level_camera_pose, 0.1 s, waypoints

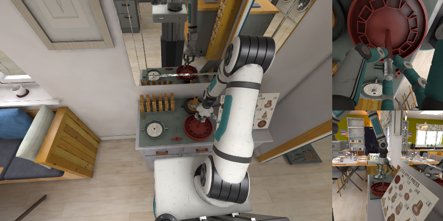R 249 850 503, 0 100 -1, -63 0 -78, 12, tips 0 -14 146, 111 -36 131, 9 11 147, -8 11 146, -110 -36 132. Base. Camera 1017, 0 83 55, 100 0 0
R562712376500600499437500422012t500500500i500500500m500500500r500500500l500500500 B500500500

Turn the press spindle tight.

R562712376500600500400500495000t500521485i490503508m487484487r511485488l508503506
